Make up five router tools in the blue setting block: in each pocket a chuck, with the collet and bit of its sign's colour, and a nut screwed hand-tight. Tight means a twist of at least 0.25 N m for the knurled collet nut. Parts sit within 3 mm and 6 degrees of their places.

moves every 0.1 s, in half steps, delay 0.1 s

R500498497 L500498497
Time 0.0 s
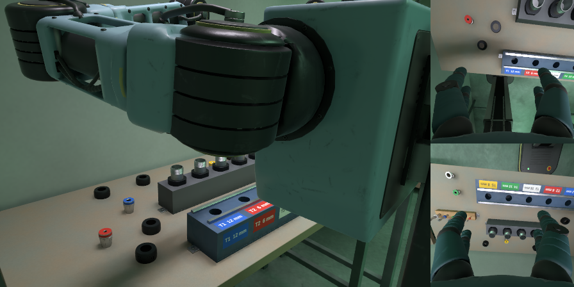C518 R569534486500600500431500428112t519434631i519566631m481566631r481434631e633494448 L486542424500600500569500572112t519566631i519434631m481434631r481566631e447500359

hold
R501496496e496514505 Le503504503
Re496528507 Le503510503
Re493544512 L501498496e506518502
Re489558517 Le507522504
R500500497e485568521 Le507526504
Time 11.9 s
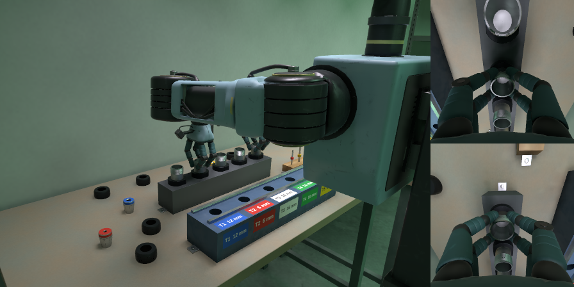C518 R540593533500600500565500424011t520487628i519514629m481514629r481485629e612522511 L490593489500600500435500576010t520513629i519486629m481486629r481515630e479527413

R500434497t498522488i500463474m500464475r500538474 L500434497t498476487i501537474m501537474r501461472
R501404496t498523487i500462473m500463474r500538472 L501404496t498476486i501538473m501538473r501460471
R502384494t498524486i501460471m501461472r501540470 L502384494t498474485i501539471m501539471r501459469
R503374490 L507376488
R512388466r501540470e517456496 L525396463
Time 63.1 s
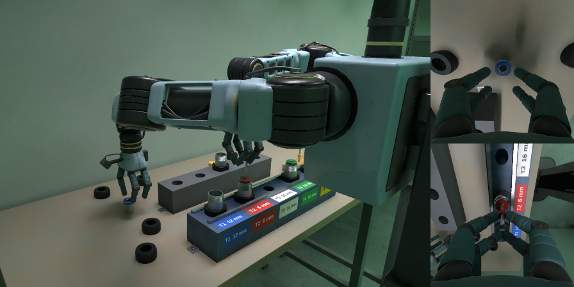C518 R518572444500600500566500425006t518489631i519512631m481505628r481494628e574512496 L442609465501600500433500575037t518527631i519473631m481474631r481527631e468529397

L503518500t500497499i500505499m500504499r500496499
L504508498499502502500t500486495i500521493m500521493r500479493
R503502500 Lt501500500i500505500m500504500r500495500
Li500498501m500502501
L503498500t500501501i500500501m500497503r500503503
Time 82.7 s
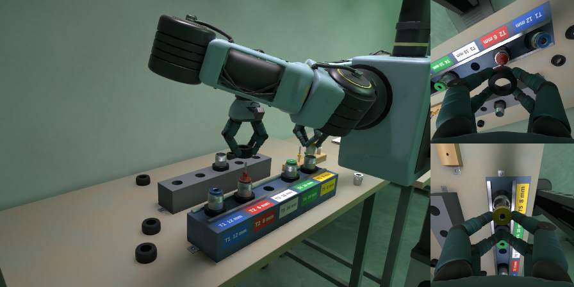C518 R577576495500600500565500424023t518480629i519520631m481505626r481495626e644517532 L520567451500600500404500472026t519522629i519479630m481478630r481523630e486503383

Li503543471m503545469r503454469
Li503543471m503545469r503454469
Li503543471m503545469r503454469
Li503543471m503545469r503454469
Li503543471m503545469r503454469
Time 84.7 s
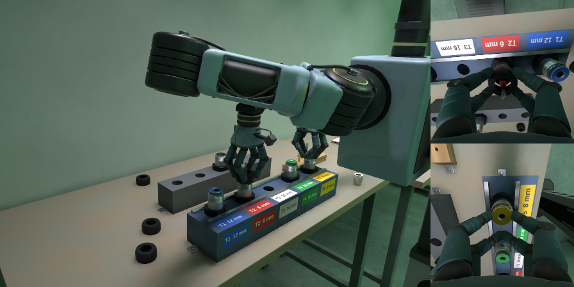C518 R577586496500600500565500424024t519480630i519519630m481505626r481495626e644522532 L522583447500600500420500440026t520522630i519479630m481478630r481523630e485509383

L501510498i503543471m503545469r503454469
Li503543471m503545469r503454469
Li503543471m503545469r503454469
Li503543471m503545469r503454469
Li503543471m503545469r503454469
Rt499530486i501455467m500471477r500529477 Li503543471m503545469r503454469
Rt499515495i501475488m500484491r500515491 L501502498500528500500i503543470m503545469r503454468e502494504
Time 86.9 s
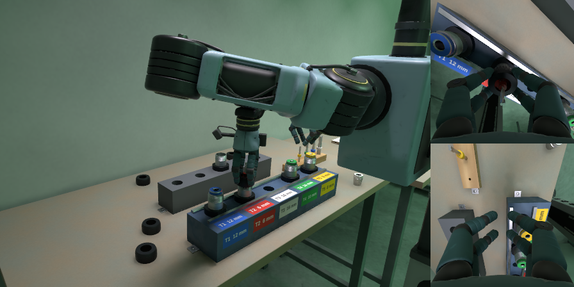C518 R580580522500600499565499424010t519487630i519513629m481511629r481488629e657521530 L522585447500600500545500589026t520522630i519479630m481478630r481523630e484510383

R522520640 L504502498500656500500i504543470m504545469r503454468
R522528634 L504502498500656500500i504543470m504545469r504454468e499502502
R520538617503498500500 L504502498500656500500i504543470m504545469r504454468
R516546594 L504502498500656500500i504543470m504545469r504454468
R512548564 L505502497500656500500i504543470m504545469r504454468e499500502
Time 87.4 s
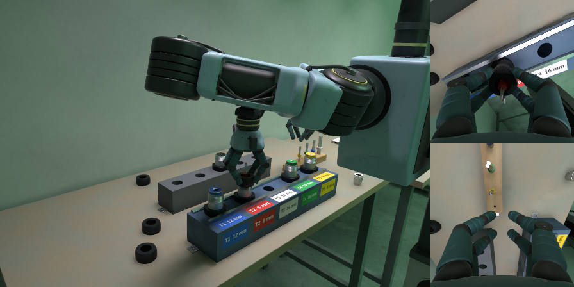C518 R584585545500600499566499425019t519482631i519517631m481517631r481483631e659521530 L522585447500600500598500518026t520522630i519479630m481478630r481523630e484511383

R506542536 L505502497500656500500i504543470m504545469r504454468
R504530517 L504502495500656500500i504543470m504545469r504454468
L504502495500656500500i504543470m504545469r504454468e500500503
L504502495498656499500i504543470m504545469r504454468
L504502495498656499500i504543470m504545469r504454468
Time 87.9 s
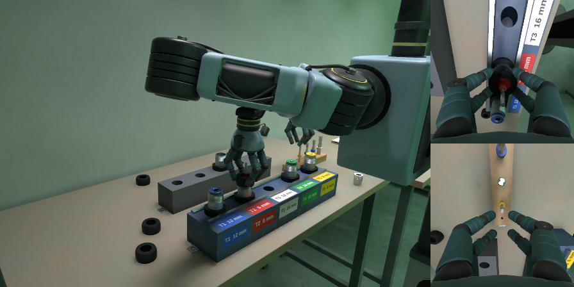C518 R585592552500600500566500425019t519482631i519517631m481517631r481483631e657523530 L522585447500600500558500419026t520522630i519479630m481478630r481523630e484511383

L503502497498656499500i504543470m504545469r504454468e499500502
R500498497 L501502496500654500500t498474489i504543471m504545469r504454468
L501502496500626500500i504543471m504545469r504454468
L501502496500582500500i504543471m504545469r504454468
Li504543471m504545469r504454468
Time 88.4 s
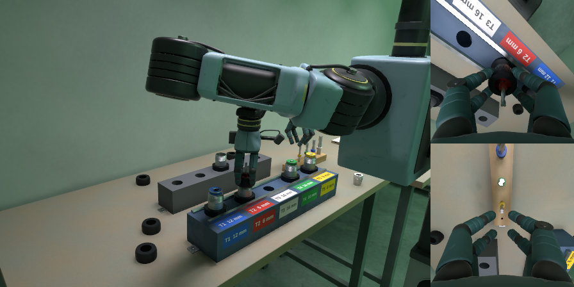C518 R585592552500600500566500425019t519482631i519517631m481517631r481483631e657523530 L522585447500600500472500404026t520522630i519479630m481478630r481523630e484511383

Li504543471m504545469r504454468
Li504543471m504545469r504454468
Li504543471m504545469r504454468
L501502496500502500500i504543471m504545469r504454468
Li504543471m504545469r504454468
Li504543471m504545469r504454468
R500498497 Li504543471m504545469r504454468
Li504543471m504545469r504454468
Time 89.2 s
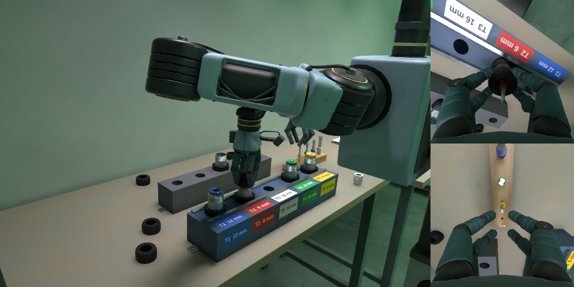C518 R585592552500600500566500425019t519482631i519517631m481517631r481483631e657523530 L522585447500600500465500406026t520522630i519479630m481478630r481523630e484511383

Li504543471m504545469r504454468
Li504543471m504545469r504454468
R500498497 Li504543471m504545469r504454468
Li504543471m504545469r504454468
Li504543471m504545469r504454468
Li504543471m504545469r504454468
Li504543471m504545469r504454468
Li504543471m504545469r504454468
Li504543471m504545469r504454468
Li504543471m504545469r504454468
Li504543471m504545469r504454468
Li504543471m504545469r504454468
Li505543471m504545469r504454468
Li505543471m504545469r504454468
L500498497i505543471m504545469r504454468
Li505543471m504545469r504454468
Li505543471m505545469r504454468
Li505543471m505545469r504454468
L500500497t498478492i502537479m502538478r502460477
R500508497 L500502497500498500500t499491497i502516494m502516494r502483494
R500520497 L500502497500494500500t500501500i500499500m500499500r500501500
R500542497 L500502497500488500500t500503500i500497500m500497500r500503500
R500560497 L500504497500480500500t500504500i500496500m500496500r500505500
R500566497 L500504497500446500500t499508500i500492500m500493500r500507500
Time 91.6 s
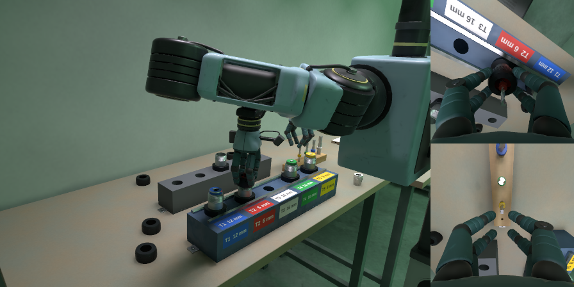C518 R584595552500600500566500425019t519482631i519517631m481517631r481483631e656525530 L522585447500600500469500405032t520525630i519476630m481475630r481526631e484511383

R501562498 L501502498500408500500t499509501i500490500m500492500r500507500
R501548498 L501500498500374500500t499505501i500493500m500495500r500504500e499500502
R501534498t500505500i500495500m500495500r500505500 L503498497500358500500i500497501m500498501
L503498497500352500500
R501508498502502501500t500506500i500495500m500494500r500505500 L503498497500350500500e500496500
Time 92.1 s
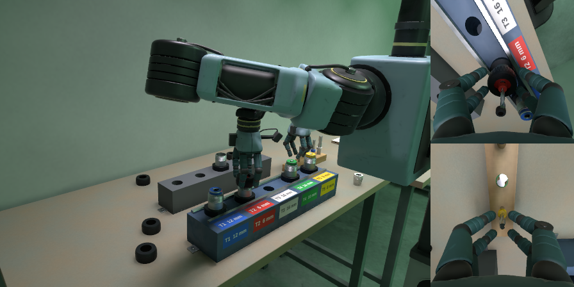C518 R584606552500600500566500425015t519484631i519516631m481516631r481484631e654528531 L522586447500600499534500406049t519532631i519468631m481468631r481532631e484512383

Rm500497500 L500500497502350501500
Rt500506497i500491496m500492496r500508496 L501500498502350501500
Rt500511494i500481491m500484492r500516492 L501500498502350501500e500498500
Rt500515492i500475487m500479488r500521488 L501500498500350500500
Rr500516491 L501500498500348500500
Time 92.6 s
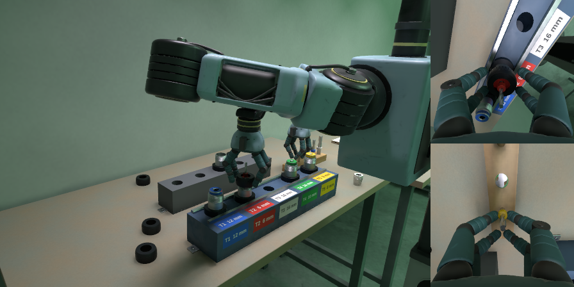C518 R584607552500600500565500424010t519488631i519514631m481507629r481493629e655529530 L522586447500600500595500468048t519532631i519468631m481468631r481532631e484512383

Ri500476488r500516492 L500498497500348500500e500498500
Rm500485492 L500498497502348501500
L500498497502350501500
R500500497 L501500498502350501500e500496500
L501500498500350500500
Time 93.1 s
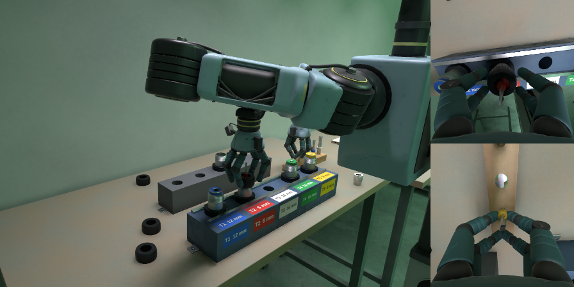C518 R584607552500600500565500424008t519488630i519513631m481505628r481495628e655528530 L522586447500600500577500563048t519532631i519468631m481468631r481532631e484511383

L501500498500350500500
L501498498500350500500
R501498498 L501500498500350500500e500498503
L501500498500348500500
L501500498500348500500
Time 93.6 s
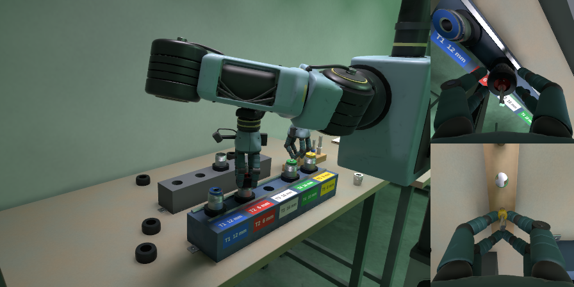C518 R584607552500600500565500424008t519488630i519513631m481506628r481495628e655529530 L522586447500600500479500598048t519532631i519468631m481468631r481532631e484511383

L501498498500348500500e500496503
L501498498500350500500
L500500497500350500500
L500500497500350500500
L500500497500350500500t500496501i500505500m500505500r500496501e502500504
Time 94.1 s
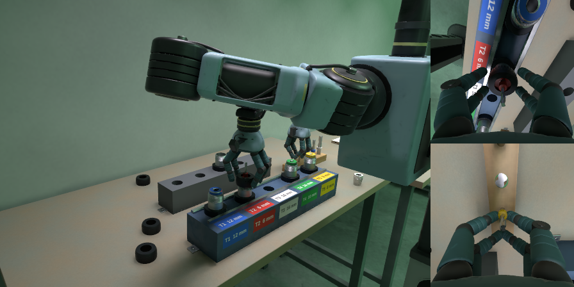C518 R584607552500600500565500424008t519488630i519513631m481506628r481495628e655528530 L522586447500600500406500534048t519532631i519468631m481468631r481532631e484511383

L501500498500350500500t500495500m500505499r500495500
L501500498500354500500t500487497i500520495m500520495r500480496
L501498498500390500500t500495500i500505500m500505500r500495500
L501498498500432500500t500499500i500504500m500500501r500501500
Lt500490498i500516496m500515496r500483496
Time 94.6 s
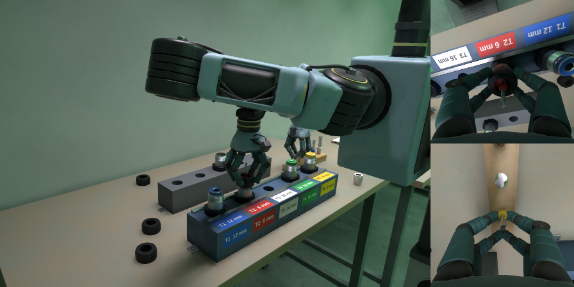C518 R584607552500600500565500424008t519488630i519513631m481506628r481495628e655529530 L522586447500600500413500451032t519525630i519476630m481477630r481525630e484511383

Lt500477491i500535484m500535484r500464484
Lt500474489i500539479m500539479r500459479
Lt499479491i500533483m500533483r500465483
R501496498 L501498498500506500500t499480492i500533483e500490500
R501480498 L501498498500542500500t499477490i500537479m500536480r500461479
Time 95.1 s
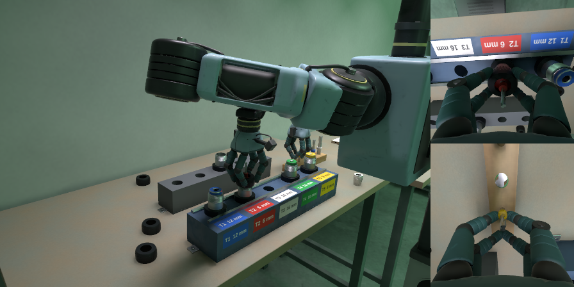C518 R584607552500600500565500424008t519488630i519513631m481506628r481495628e655529530 L522586447500600500420500440027t520522630i519478630m481479630r481523631e484511383

R501458498 L501498498500586500500
R500420497 L501500498500624500500
R500386497t500514494i500475487e511462499 L500498497500642500500t499479491i500535481m500534481r500464480e500500500
R498366483e513456497 L500498497500650500500t499476489i500539477m500538477r500460476
R496364463e514454496 L501498498500652500500t499473487i500542473m500542473r500456472
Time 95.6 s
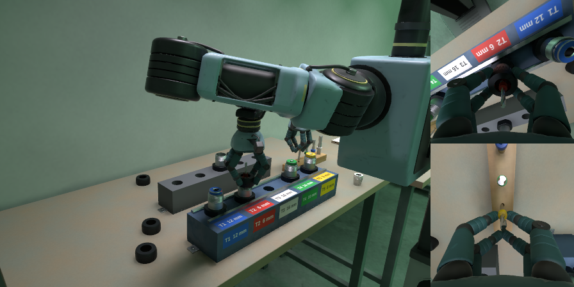C518 R584595552500600501565501424008t519488630i519513631m481506628r481495628e657524530 L522586447500600500400500498027t520522629i519478630m481479630r481523630e484511383

R493380430 L501498498500654500500t499471486i500544470m500543471r500455470
R492400403 L501498498500654500500
R490426380 L501498498500654500500t498472486e499498502
R487446368 L501498498502652501500
R486462359 L501498498502652501500
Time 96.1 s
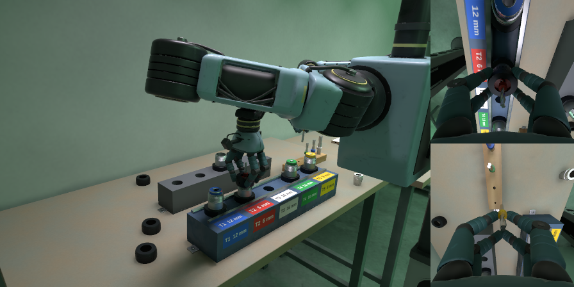C518 R583574537499600501565501424008t519488630i519513631m481506628r481495628e659518529 L522586447500600500446501584027t520521629i519479630m481479630r481522630e484511383

R486472354 L501498498502654501500
R486480354 L501498498500654500500e500498503
R486486356497498500500 L503498500500654500500
R489492372 L503498500500654500500
R490498389 L503498500500654500500
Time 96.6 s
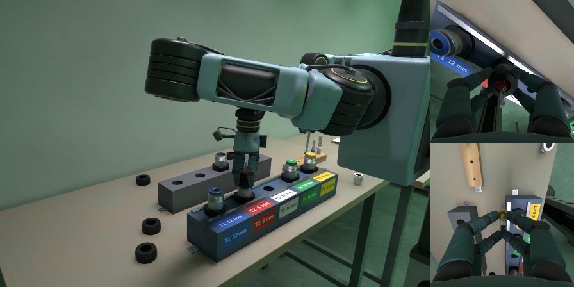C518 R579569510500600502565501424008t519488630i519513631m481506628r481495628e652515531 L522586447500600500544500590027t520521629i519479630m481479630r481522630e484511384

R495504418 L503498500501654498500e502498501
R498510446 L504498498501652498500
R500510472 L504498498501652498500
R501506486 L504498498500652500500
L504498498500654500500e498500499
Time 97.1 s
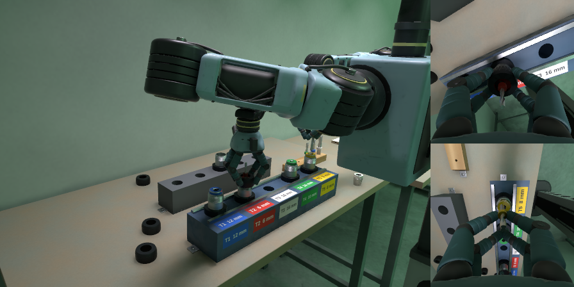C518 R578570497500600501566501425008t519488630i519513631m481506628r481495628e647515531 L522586447500600500598500520027t520521629i519479630m481479630r481522630e484511383

L504498498500654500500
L504498498500654500500
L504498498500654500500e500498500
L504498498498654499500
L504498498498654499500
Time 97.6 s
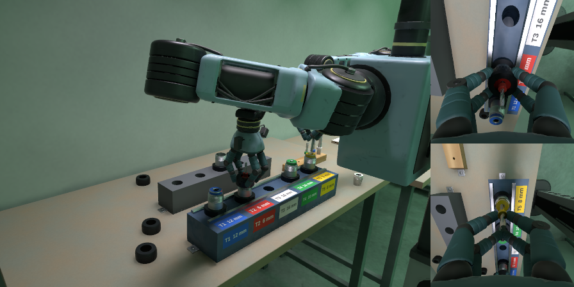C518 R578571496500600500566500425008t519488630i519513631m481506628r481495628e646515531 L522586447500600500560501420027t520521629i519479630m481479630r481522630e484512383

L503498497498654499500t498472487i501544470m501543471r501456471e500496500
L503498497500648500500
L503498497500612500500
L503498497500568500500
hold
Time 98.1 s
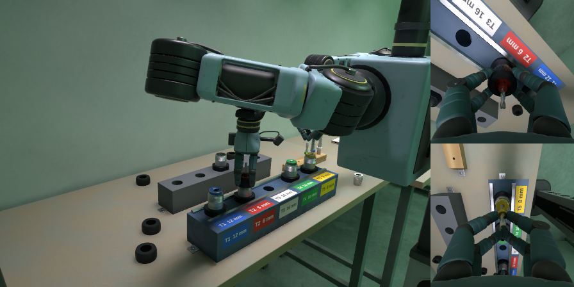C518 R578571497500600500566500425008t519488630i519513631m481506628r481495628e646515531 L522586447500600500477500403027t520522629i519479630m481479630r481522630e484511383

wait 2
Li501544470m501543471r501456471
Li501544470m501543471r501456471
Li501544470m501543471r501456471
Li501544470m501543471r501456471
R503500500t500513494i500475486 Li501544470m501543471r501456471
Lt498473487i501544470m501543471r501456471
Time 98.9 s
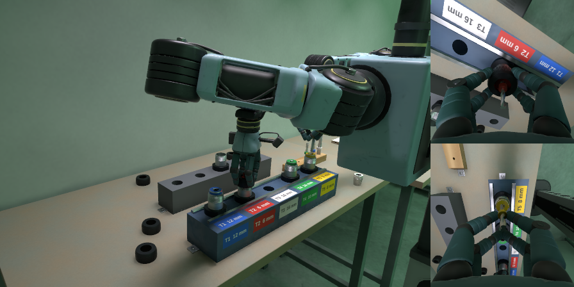C518 R578571497500600500566500425008t519488630i519513631m481506628r481495628e646515531 L522586447500600500464500407027t520522629i519479630m481479630r481522630e484512383

Li501544470m501543471r501456471
R503500497 Li502544470m502543471r502456471
Li502544470m502543471r502456471
Li502544470m502543471r502456471
Li502544470m502543471r502456471
R501498496 Lt499484494i501528487m501527487r501472487
R496500492 L503498497500494500500t500498499i500503499m500503499r500497499
R495502491 L503498497500490500500t500502500i500498500m500498500r500502500
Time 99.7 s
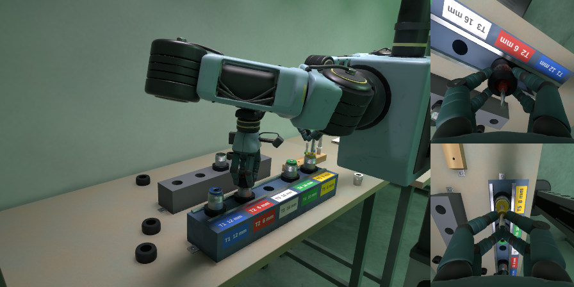C518 R578571496500600500566500425008t519488630i519512630m481506628r481495628e646515531 L522586447500600500464500407028t520522629i519478630m481479630r481523630e484512383

R496506492 L503498497500484500500t500504500i500496500m500496500r500504500
R499508494 L503498497500462500500t499507501i500492500m500492500r500507500
R503512497 L503498497500424500500t499509501i500491500m500491500r500508500
R501512498 L501500498500388500500t499506501i500492500m500491500
L501500498500364500500i500497501m500496501r500503501e500498503
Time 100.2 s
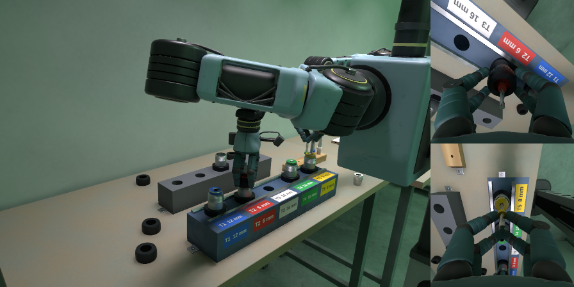C518 R578572495500600500566500425008t519488630i519512630m481506628r481495628e645516532 L522586447500600500488500401045t519531630i519469631m481470630r481530630e484512383

L501500498500354500500t500500501m500499501
R501500498 L501500498500350500500
L501500498500350500500i500501500m500501500e500496503
L501498498500348500500
L501498498500348500500
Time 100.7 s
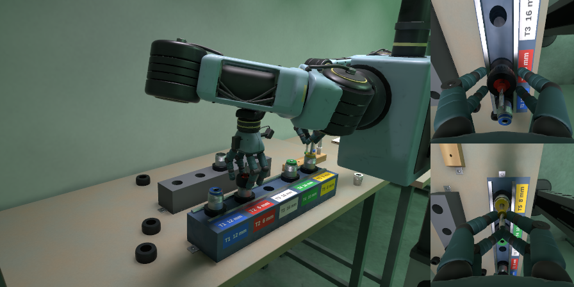C518 R577573495500600500566500425008t519488630i519512630m481506628r481495628e645516532 L522586447500600500568500426048t519532631i519468631m481467631r481532631e484512383

L501498498500348500500
L501500498500350500500e500496500
L501500498500350500500
L501500498500350500500
L501498498500348500500
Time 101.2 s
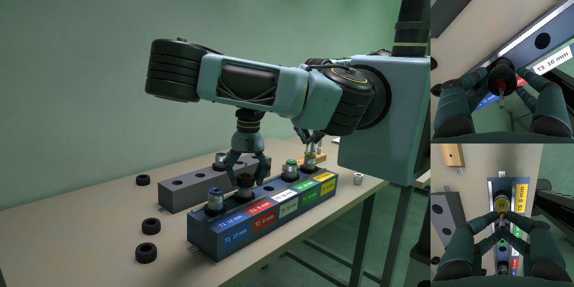C518 R577573495500600500566500425008t519488630i519512630m481506628r481495628e645516532 L522586447500600500598500518047t519532631i519468631m481468631r481532631e484511383

L501498498500348500500e502498504
L501498498500348500500
L501500498500348500500
L501500498500350500500
L501500498499350502500e499498502
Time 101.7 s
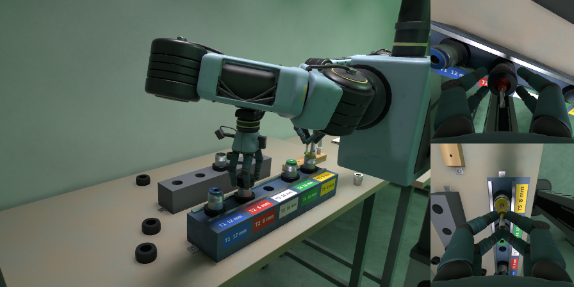C518 R577573495500600500566500425008t519488630i519512630m481506628r481495628e645516532 L522586447501600500537500593047t519532631i519468631m481468631r481532631e484511383

L501498498499350502500
L503498500499348502500
L503498500500348500500e500496503
L503500500500348500500
L501500498500348500500
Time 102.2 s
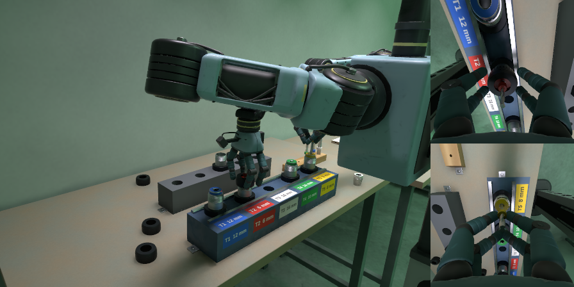C518 R577573495500600500566500425008t519488630i519512630m481506628r481495628e645516532 L522586447500600500441500581047t519532631i519468631m481468631r481532631e484511383

L501500498500350500500
L501498498500350500500e500500500
L501498498500350500500t500489500i500511500m500511500r500489500
L501500498500348500500t500492498i500511498m500511498r500489498e502494504
L501500498500368500500t500497500i500503500m500503500r500497500
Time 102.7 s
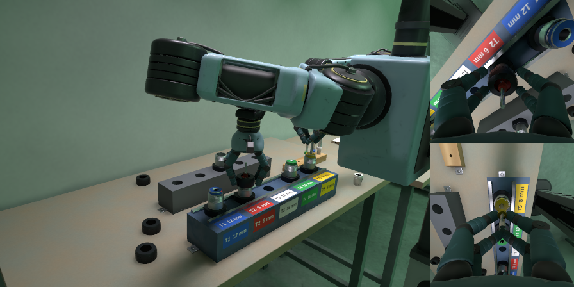C518 R577573495500600500566500425008t519488630i519512630m481506628r481495628e645516532 L522586447500600500400500494044t519530631i519469631m481469631r481531631e484511383

L501500498500410500500t499500500i500501500m500505500r500499500
Lt500487497i500518495m500518495r500482495
Lt500474490i500537483m500537483r500463483
Lt500465482i500547469m500547469r500453469
Lt499468483i500545470r500454470
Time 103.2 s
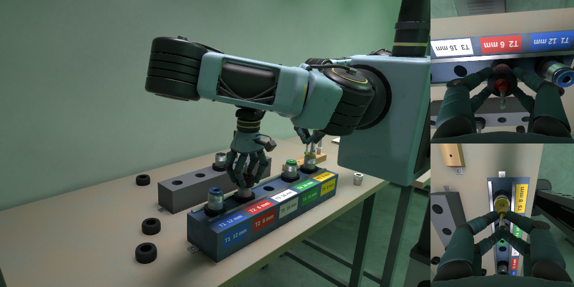C518 R578573495500600500566500425008t519488630i519512630m481506628r481495628e645516532 L522586447500600500421500439027t519522630i519478631m481477631r481523631e484511383

Lt499470484
R501504498 L501498498500520500500t498471485m500545470
R501516498 L501498498500564500500
R501530498e493508499 L501498498500606500500
R501542498e494512501 L501498498499636502500
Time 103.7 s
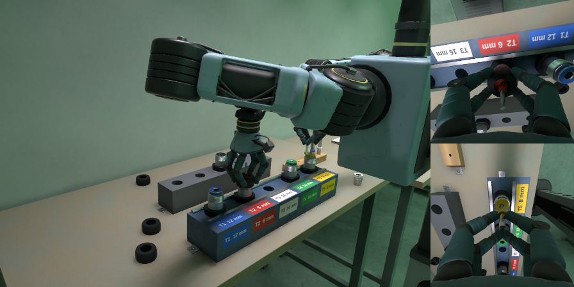C518 R577574495500600500566500425008t519488630i519512630m481506628r481495628e645516532 L522586447500600500412500452025t520520629i519479630m481477630r481522630e484511383

R501544498e494512501 L501498498499648502500
R501538498500500500500 L501498498499652502500
R501528498t500508498i500486494m500491496r500509496 L501498498500654500500e502496504
R501514498500502500500t500501500i500499500m500499500r500501500 L501498498500654500500
R501506498t500498500i500502500m500502500r500498500 L503498500500654500500
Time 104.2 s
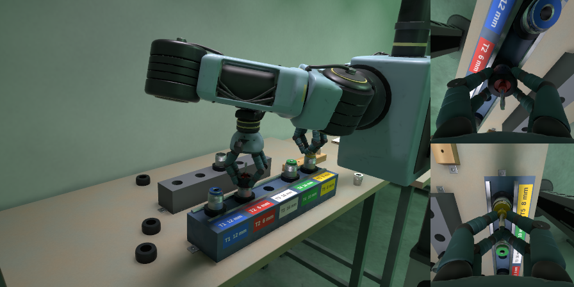C518 R577582495500600500566500425009t519487631i519512630m481506628r481494628e644519532 L522586447500600500411500546025t520520629i519479630m481477630r481522630e484512383

R501502498500500500500t500497499i500504500m500503500r500497500 L503498500502654501500
R501492498 L504498498502654501500e502496504
R503476500 L504498498502654501500
R503448500t500499500m500505501r500495501 L504498498500654500500
R503414500t500499501m500506502r500493502 L504498498500654500500
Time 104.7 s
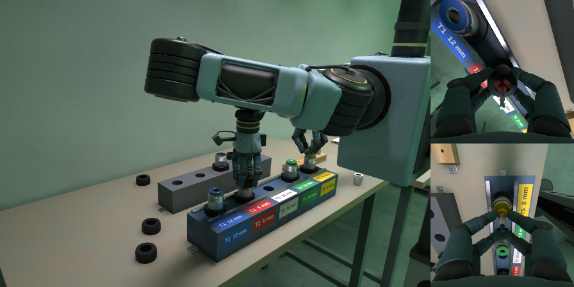C518 R577579496500600500566500425016t519484630i519516631m481509629r481491629e644518532 L522587447500600500504500600025t520521629i519479630m481477630r481522630e484511383

R507406516t500498501i500502500m500508502r500492502 L504498498500654500500
R518430556r500493502 L504498498500654500500t498472486m501546469r501455471e499500502
R528462598m500505501 L504498498500654500500
R538486627 L504498498500652500500
R541498640 L504498498500652500500e500494500
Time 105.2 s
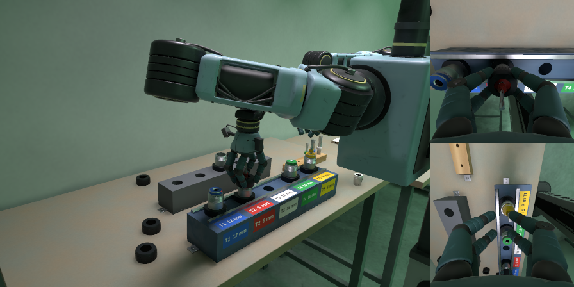C518 R580567507500600500566500425020t519482631i519518631m481518631r481482631e653515531 L522587447500600499587500549025t520521629i519479630m481477630r481522630e484512384

R542504641 L503498497501654498500i501544471m501545470r501455471
R541510642 L503498497501654498500
R541516642e541506487 L503498497500654500500
R542526641 L503498497500654500500
R541536640 L503498497500654500500e500498503
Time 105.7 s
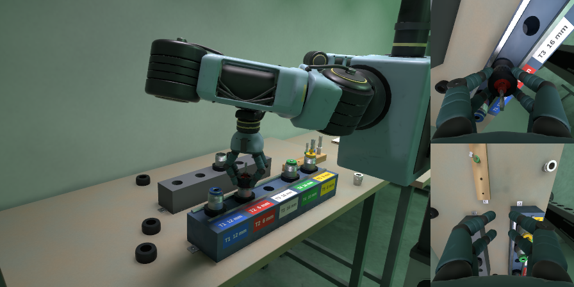C518 R586569532500600499566499425020t519482631i519518631m481518631r481482631e662518528 L522587447500600500592500460025t520521629i519479630m481477630r481522630e484512383

R539550633 L503498497500654500500
R536568620 L503498497500654500500
R530582599 L503498497500654500500
R523588570 L503498497498654499500e500498503
R516580544 L503498497498632499500i501544470m501545469r501455470
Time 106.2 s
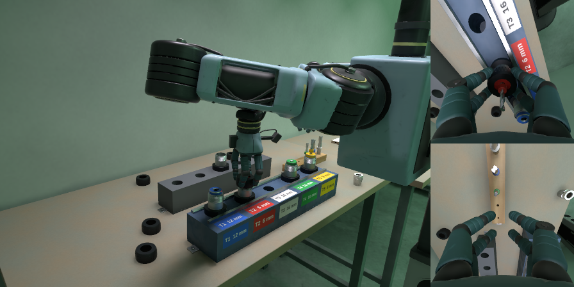C518 R593580555500600499566499425020t519482631i519518631m481518631r481482631e664520528 L522587447500600500514500401025t520520629i519479630m481477630r481522630e484512383

R509562523 L503498497498590499500i501544470m501546469r501455470
R505542509 Li501544470m501545469r501455470
L503498497500518500500i501544470m501545469r501455470
R501510498 Li501544470m501545469r501455470
Li501544470m501545469r501455470
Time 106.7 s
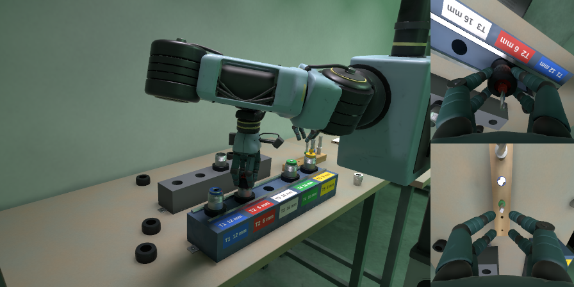C518 R594591560500600500566500425020t519482631i519518631m481518631r481482631e663523528 L522587447500600500465500406025t520521629i519479630m481477630r481522630e484512383

Li501544470m501545469r501455470
Li501544470m501545469r501455470
Li501544470m501545469r501455470
R503504497 Lt499484494i501528487m501529487r501472487
R501514498 L501498498500496500500t500498499i500503499m500503499r500497499
R501532498 L501498498500490500500t500502500i500498500m500498500r500502500
R501552498 L501498498500484500500t500504500i500496500m500496500r500503500
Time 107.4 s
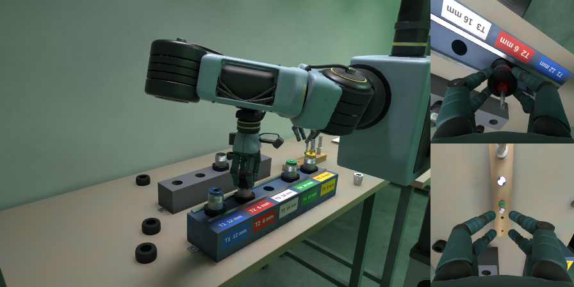C518 R594592560500600500566500425020t519482631i519518631m481518631r481482631e663524528 L522587447500600500465500406028t520522629i519478630m481476630r481524630e484512383

R501568498 L501498498500462500500t499507500i500492500m500493500r500507500
R501570498 L501498498500426500500t499509501i500491500m500493500r500507500
R501560498 L500498497500388500500r500507500e502494501
R500544497 L500500497500364500500t499504501m500498500r500503500
R501528498t500505500i500496500m500495500r500505500 L500500497500354500500i500499501
